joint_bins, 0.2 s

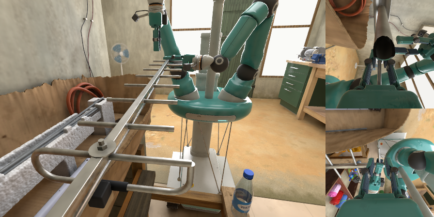R joints -12 -13 102 -19 98 99, 286 -278 1116, -6 0 -100, -100 -4 6, 30. L joints -38 35 126 107 64 -63, 284 -233 1054, -22 -97 2, 6 0 100, 18. Torso joints 462. Camera 1027 -123 1117, -91 -16 -37, -17 98 -1

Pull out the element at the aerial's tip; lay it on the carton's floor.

128 128 132 127 125 129 80 128 128 128 128 128 128 1 128
